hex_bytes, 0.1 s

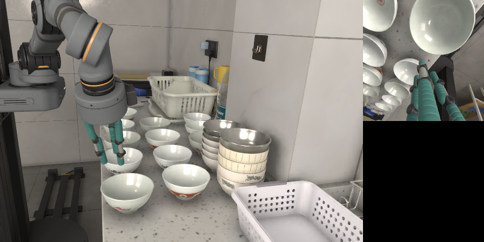R -153 306 638, 3 93 37, -6 37 -93, 32. Camera 394, 1 31 95, 100 -5 0

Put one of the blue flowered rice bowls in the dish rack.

8027FC87B800800800BF3
